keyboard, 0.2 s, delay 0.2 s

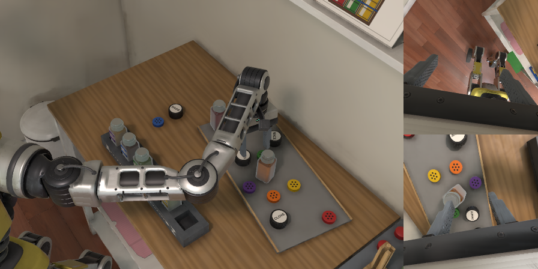R 139 988 851, 7 98 -18, -91 -2 -42, 60. L -662 804 1087, 0 100 0, 95 0 -31, 110. Base. Camera 1973, 0 74 67, 100 0 0

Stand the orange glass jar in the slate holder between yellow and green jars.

R> d11 f6 w4 e3
